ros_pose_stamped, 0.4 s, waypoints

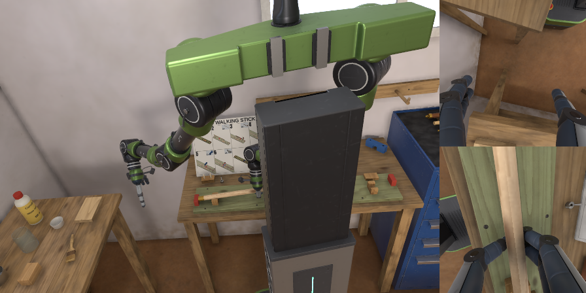R 378 59 58, 24 -4 -97, 95 -17 25, 0, tips 0 -2 142, 12 3 144, -12 2 144. L 442 594 144, 0 0 -100, -100 0 0, 126, tips 0 75 145, 12 -74 147, -12 -74 147. Base. Camera -699 213 1171, 80 -1 -60, -12 -98 -15
right_pose: {position: {x: 0.3777, y: 0.0590, z: 0.0580}, orientation: {x: 0.761, y: 0.637, z: 0.082, w: 0.093}}
right_gripper: {position: 0.0000}
right_thumb: {thumb_x: 0.0000, thumb_y: -0.0022, thumb_z: 0.1416}
right_index: {index_x: 0.0115, index_y: 0.0031, index_z: 0.1441}
right_middle: {middle_x: -0.0115, middle_y: 0.0022, middle_z: 0.1444}
left_pose: {position: {x: 0.4418, y: 0.5939, z: 0.1441}, orientation: {x: 0.707, y: -0.707, z: 0.000, w: 0.001}}
left_gripper: {position: 0.1261}
left_thumb: {thumb_x: 0.0000, thumb_y: 0.0752, thumb_z: 0.1454}
left_index: {index_x: 0.0115, index_y: -0.0741, index_z: 0.1465}
left_middle: {middle_x: -0.0115, middle_y: -0.0741, middle_z: 0.1465}
base: {forward: 0.0000, left: 0.0000, turn_left: 0.000}

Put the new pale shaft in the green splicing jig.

right_pose: {position: {x: 0.3754, y: 0.0573, z: 0.0460}, orientation: {x: 0.765, y: 0.644, z: 0.012, w: 0.014}}
right_thumb: {thumb_x: 0.0000, thumb_y: 0.0095, thumb_z: 0.1343}
right_index: {index_x: 0.0115, index_y: -0.0074, index_z: 0.1392}
right_middle: {middle_x: -0.0115, middle_y: -0.0085, middle_z: 0.1392}
left_pose: {position: {x: 0.4417, y: 0.5938, z: 0.1442}, orientation: {x: 0.707, y: -0.707, z: 0.000, w: 0.001}}
base: {forward: 0.0000, left: -0.0003, turn_left: 0.000}
